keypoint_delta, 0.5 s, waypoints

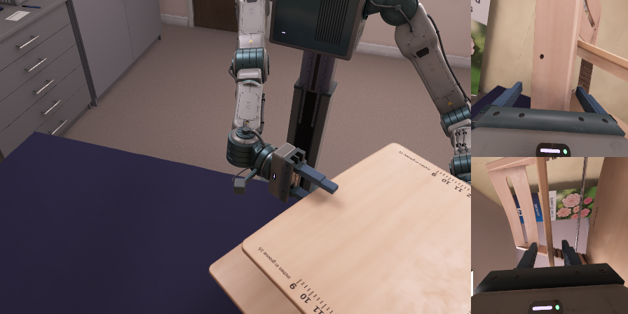R 185 547 490, 74 0 -67, 0 100 0, 50. L 511 640 469, -29 4 -96, -90 -35 26, 110. Camera 1067, 2 67 74, 100 -2 0

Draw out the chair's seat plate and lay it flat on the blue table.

R500500500499549500499450500 L500499500557524483443480517
